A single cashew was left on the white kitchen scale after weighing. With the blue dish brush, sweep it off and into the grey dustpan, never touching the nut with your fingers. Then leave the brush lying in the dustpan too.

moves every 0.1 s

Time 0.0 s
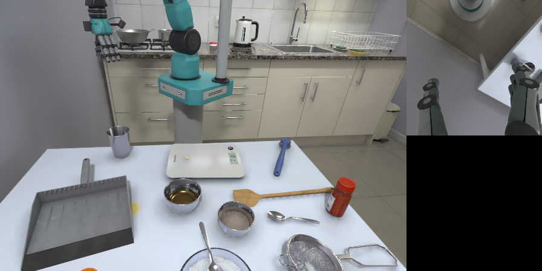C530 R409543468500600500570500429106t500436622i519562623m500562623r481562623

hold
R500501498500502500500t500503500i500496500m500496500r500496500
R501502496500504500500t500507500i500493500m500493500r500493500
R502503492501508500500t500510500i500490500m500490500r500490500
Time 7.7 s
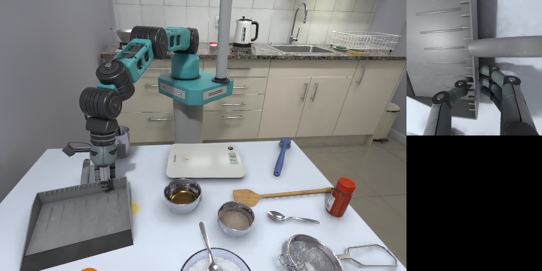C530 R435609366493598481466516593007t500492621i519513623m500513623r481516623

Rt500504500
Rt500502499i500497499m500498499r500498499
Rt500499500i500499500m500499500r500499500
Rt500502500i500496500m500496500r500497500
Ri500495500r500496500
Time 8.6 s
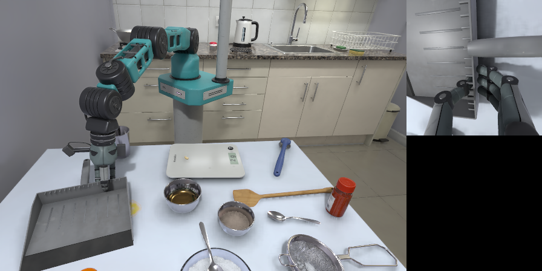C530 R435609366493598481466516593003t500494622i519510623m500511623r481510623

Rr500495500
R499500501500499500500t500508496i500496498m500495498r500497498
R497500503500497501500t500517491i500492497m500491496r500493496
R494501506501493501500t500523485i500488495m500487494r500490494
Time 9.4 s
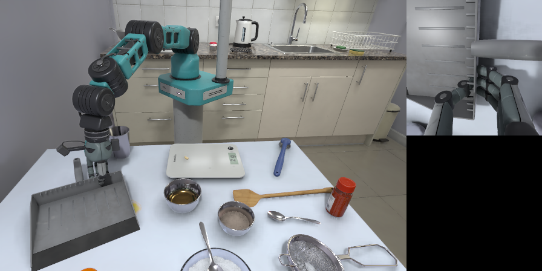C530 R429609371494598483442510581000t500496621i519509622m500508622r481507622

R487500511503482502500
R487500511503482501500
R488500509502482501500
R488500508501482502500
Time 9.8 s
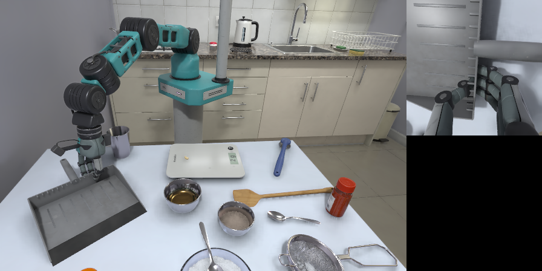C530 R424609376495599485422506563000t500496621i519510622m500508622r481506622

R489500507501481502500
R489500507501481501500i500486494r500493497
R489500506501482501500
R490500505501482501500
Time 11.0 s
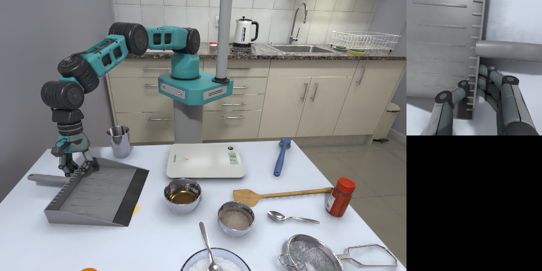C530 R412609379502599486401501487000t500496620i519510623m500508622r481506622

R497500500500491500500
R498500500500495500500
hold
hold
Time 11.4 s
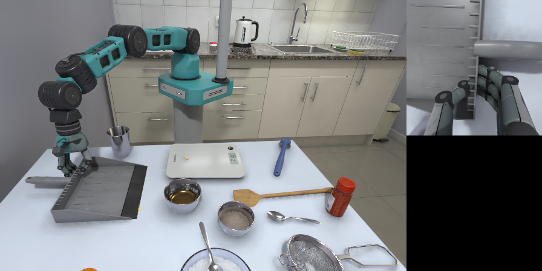C530 R411609379503599486402501481000t500496620i519510623m500508622r481507622

Rt500518489i500486494r500494498
R501499500t500509495i500493497m500495498r500497499
Rt500499500i500501500m500500501r500499500
R500498500m500501500r500500499
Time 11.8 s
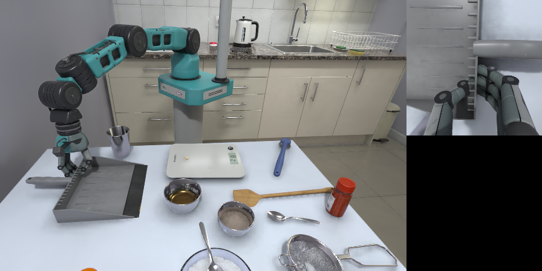C530 R411609379503599486402501481000t500495621i519511623m500509623r481508622

R500497500i500501500r500501500
R500493500t500500499m500501499
R501488500t500499500i500502500m500502500r500502500
R507481500500501500500t500494500i500505500m500505500r500505500
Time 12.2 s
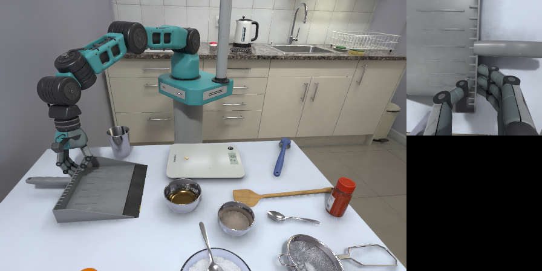C530 R412605380503599486402501481003t500493621i519513623m500511623r481509622

R515477501501502500500t500487500i500509500m500509500r500509500
R527480503501503500500t500485500i500511500m500511500r500513500
R538486504502504501500t500485500i500512500m500512500r500514500
R548492504502505501500t500486500i500512500m500513500r500514500
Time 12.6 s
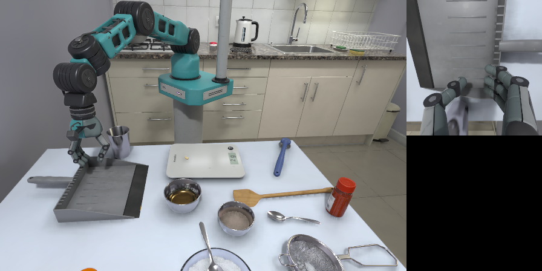C530 R425597381502599488401500486029t500479621i519525623m500523623r481523623

R552496505502506500500t500486500i500512500m500512500r500512500
R554498506502507500500i500508500m500508500
R554499506502506500500i500504500m500503500r500503500
R554499505502506500500i500499500
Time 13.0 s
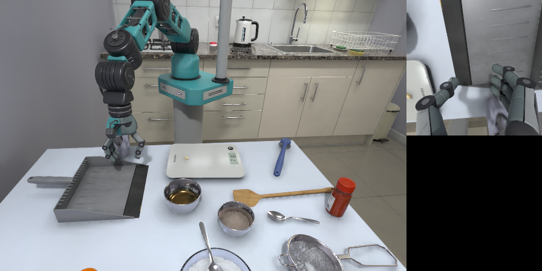C530 R449596385501600490400500496049t500468621i519533623m500532623r481532623

R554498505502506500500
R554499505502506500500
R554500505503506500500r500500501
R553499505503506500500t500500501
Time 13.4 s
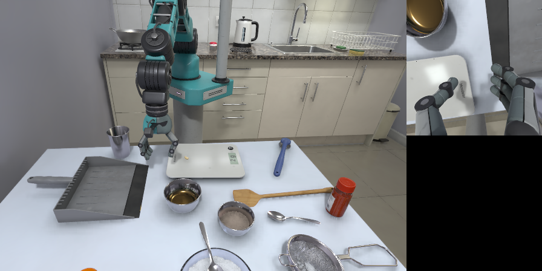C530 R473596388499600494400500505050t500467621i519532623m500532623r481532623

R554499505502506500500
R554500505502506499500
R554501505502506499500
R554501505502506500500
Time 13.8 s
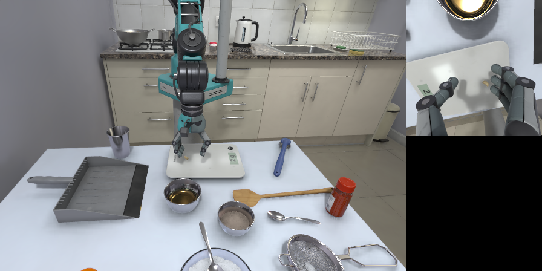C530 R496596391500600496401500515050t500467622i519532623m500532623r481532623

R554501505502506500500
R554502505502506499500
R553502506502506499500
R553502505501506500500
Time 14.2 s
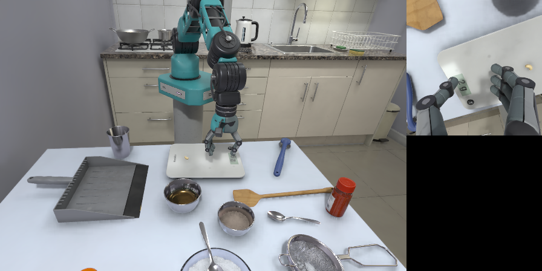C530 R520597394500600499403500524050t500467622i519532623m500532623r481532623

R554502505502506500500
R554503505502506499500
R553503505502506499500
R553503505502506499500
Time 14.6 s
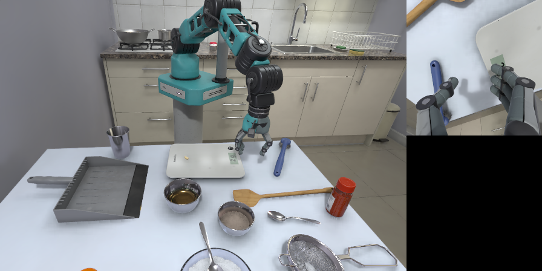C530 R544598398500600502405500533050t500467622i519532623m500532623r481532623

R553503505501506499500
R550503504501506499500
R544503504501505499500
R532502503501504499500
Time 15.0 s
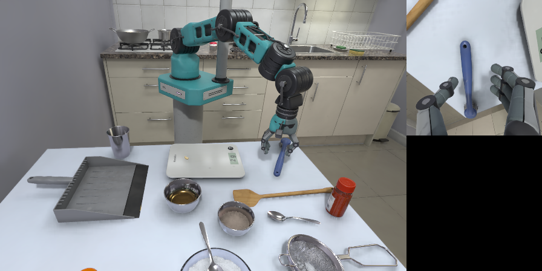C530 R564599401502600504408500540050t500467622i519532623m500532623r481532623

R521501502
R510501500501501500500
R503500500
hold
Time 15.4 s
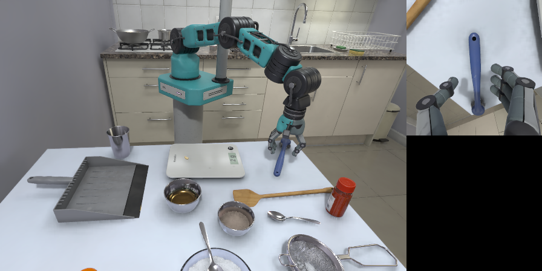C530 R568599401502600505409499542050t500467622i519532623m500532623r481532623

hold
R500504500t500502500i500498500m500498500r500498500
R500509501t500505500i500495500m500495500r500495500
R499516502
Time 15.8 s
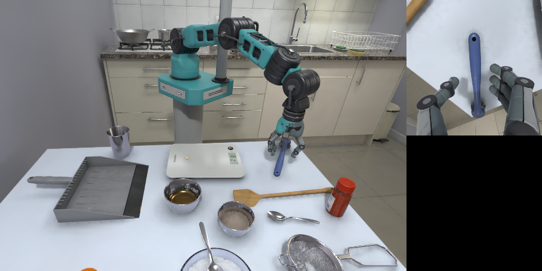C530 R568602401502600505409500542045t500469622i519529623m500529623r481529624

R499520503t500505500i500495500m500495500r500495500
R500521502t500506500i500495500m500495500r500494500
R500519502t500506500i500495500m500495500r500494500
R500514501t500506500i500495500m500495500r500494500
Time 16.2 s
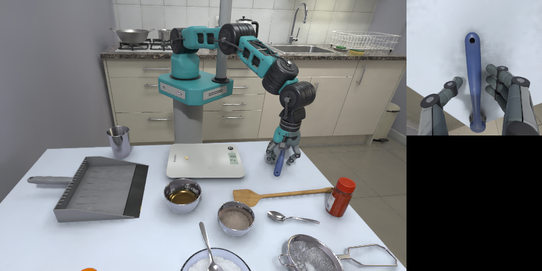C530 R568610402502600505409500542034t500475622i519524623m500524623r481523624

R500509501t500506500i500495500m500495500r500494500
R500504500t500506500i500495500m500495500r500494500
Rt500506500i500495500m500495500r500494500
Rt500506500i500495500m500495500r500494500
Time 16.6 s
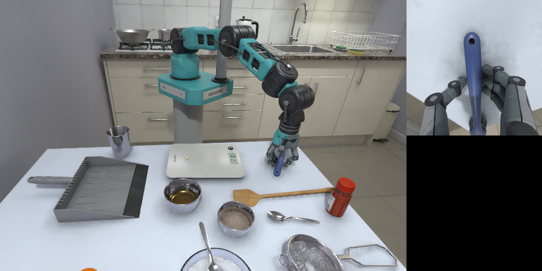C530 R568612402502600505409500542022t500481622i519518623m500518623r481516624

Rt500506500i500495500m500495500r500494500
Rt500502500i500495500m500495500r500494500
Rt500504499i500498500m500499500r500497499
Rt500511495i500496498m500497498r500495497
Rt500517492i500494497m500494497r500493496
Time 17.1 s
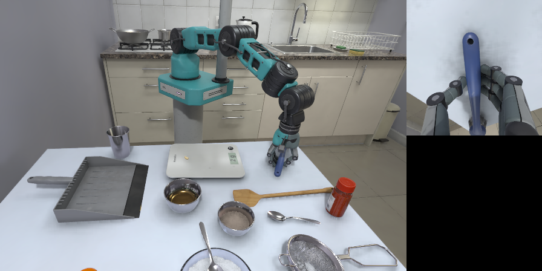C530 R568612402502600505409500542019t500483623i519516624m500516623r481514624

Rt500518492i500492497m500493497r500491496
Rm500492498
R500499500t500516494
R500494500
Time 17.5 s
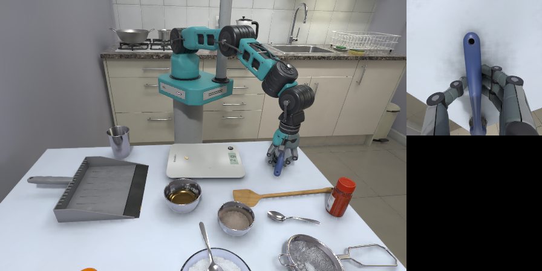C530 R568612402502600505409500542017t500484622i519516623m500516623r481514623

R500488500
R500481500
R499478500
R500480500
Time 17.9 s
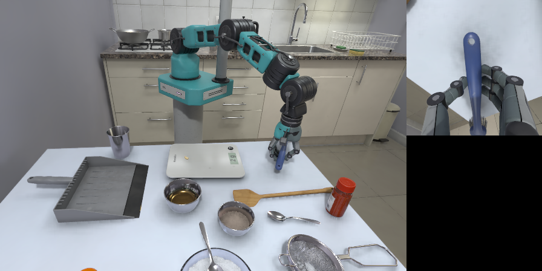C530 R568605402502600505409500542017t500484622i519516623m500516623r481514623

R500486500
R500492500
hold
hold
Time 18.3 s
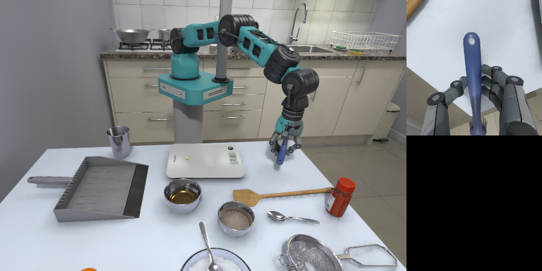C530 R568601402502600505409500542017t500484622i519516623m500516623r481514623

R498499501499497499500
R496499501499494499500
R493497501499490499500
R490497502498486499500
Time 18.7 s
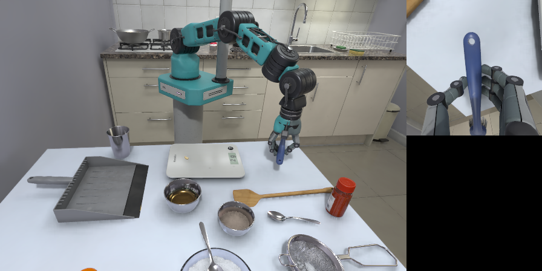C530 R566600403503600504406501533017t500484622i519516623m500516623r481514623

R488496502497484499500
R487496502497482499500
R486496502498482498500
R486497503498482498500
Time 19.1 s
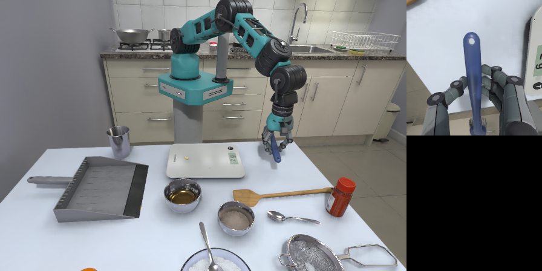C530 R560599403504600501400504508017t500484622i519516623m500516623r481514623

R486497503498482498500
R487497502498481498500
R487497502498481497500
R487497502498482497500
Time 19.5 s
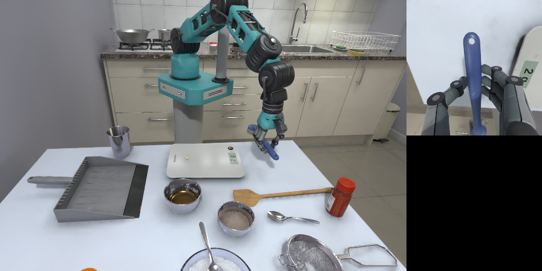C530 R554597404508600499402508479017t500484622i519516623m500516623r481514623

R486498502498482498500
R486497502499482498500
R486498502499482497500
R486498503499482497500
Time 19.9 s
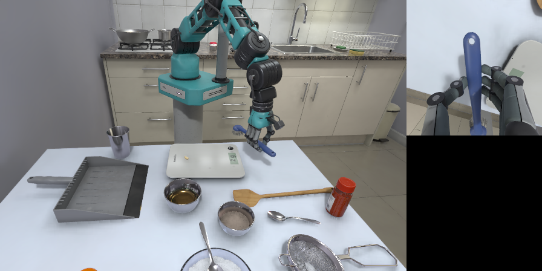C530 R548597405512599499412510453017t500484622i519516623m500516623r481514623

R486498502499481497500
R487499502500481497500
R486500502500482497500
R486499502500482497500
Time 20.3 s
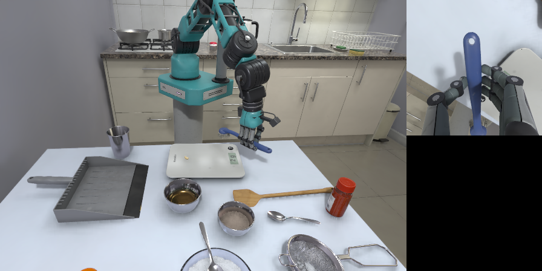C530 R542596405516599502430513430017t500484622i519516623m500516623r481514623

R486499502500482497500
R487499502500482496500
R486500501501482497500
R487500501501482497500
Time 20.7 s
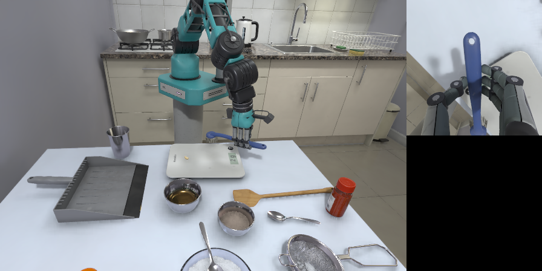C530 R536596406520598507452516414017t500484622i519516623m500516623r481514623

R487500502501482497500
R486500502501482497500
R487501502501483497500
R489501501501484498500
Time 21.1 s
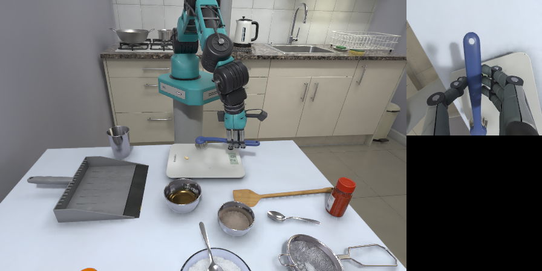C530 R531596407522597514478519404017t500484622i519516623m500516623r481514623

R492500500501488499500
R495500501501493499500
hold
R499500500500499500500
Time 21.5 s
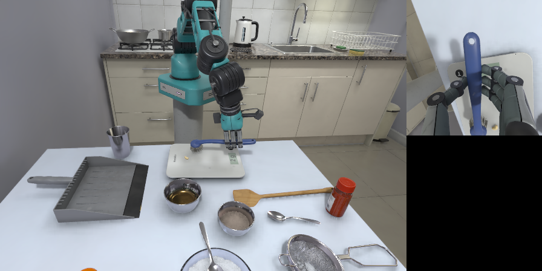C530 R528596407521596518490520403017t500484622i519516623m500516623r481514623

hold
hold
R499501502500498500500
R498503504499494499500
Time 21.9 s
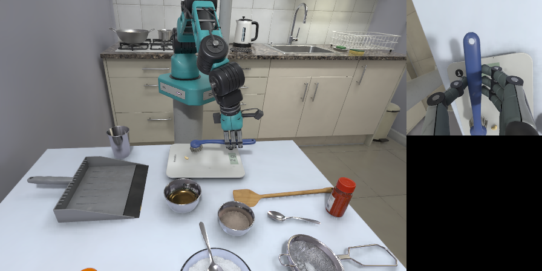C530 R528596407521596518492520402017t500484622i519516623m500516623r481514623

R495505505499491499500i500491497m500491497r500491497
R492505504499490499500
R488504496499492498500
R484503487499495499500
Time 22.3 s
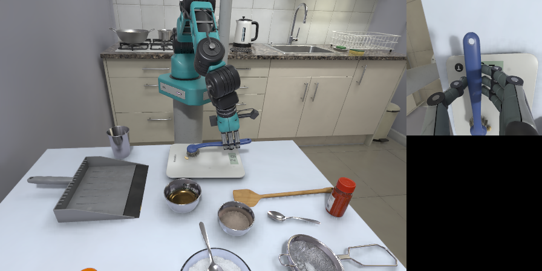C530 R524598408521596519505519402017t500484622i519516623m500516623r481514623

R482501481
R481500478500499500500
R484500482
R489500488
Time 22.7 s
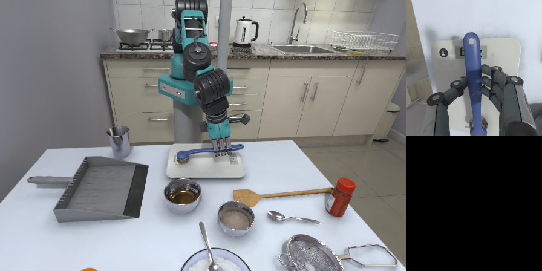C530 R517599399520596520508518402017t500484622i519516623m500516623r481514623

hold
hold
R500500500
hold
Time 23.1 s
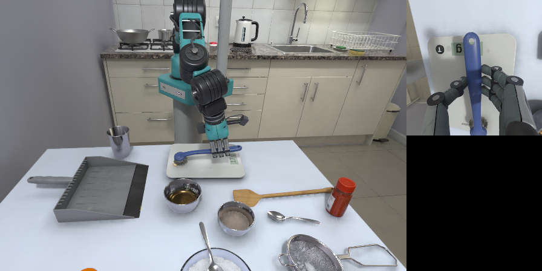C530 R516599398520596520508518402017t500484622i519516623m500516623r481514623

R500500500499500500500
R504499504498498499500
R509497508497495498500
R513496513495492497500
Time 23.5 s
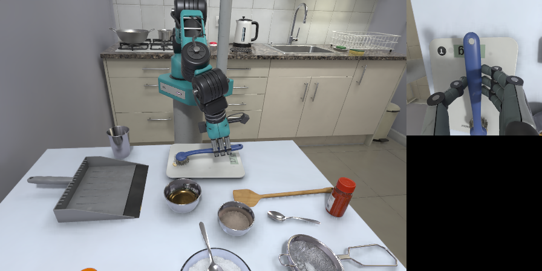C530 R517598399521596518512516402017t500484622i519516623m500516623r481514623

R516495516494491496500
R514496514495492496500
R507497510496494497500
R490498499498497498500
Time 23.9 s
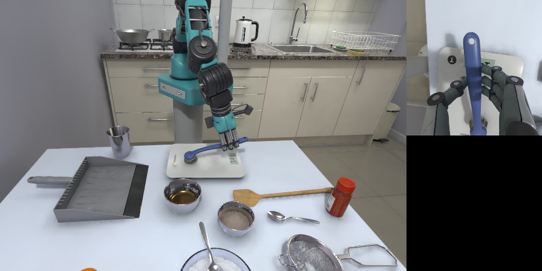C530 R523597405525596513524507403017t500484622i519516623m500516623r481514623

R469499487
R442501476
R428500470
R444499477
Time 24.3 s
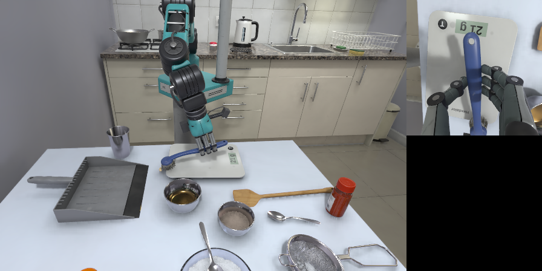C530 R501597395526596513524507403017t500484622i519516623m500516623r481514623

R472497489
R491498496
hold
R500500500
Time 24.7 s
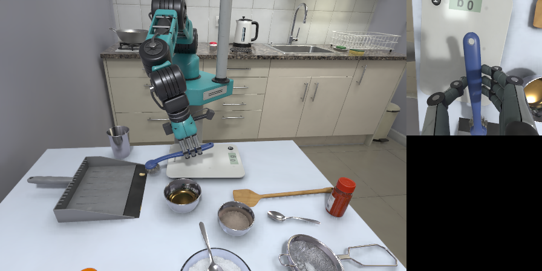C530 R494596392526596513524507403017t500484622i519516623m500516623r481514623

hold
hold
R501501504
R502504508500500501500
R500508506
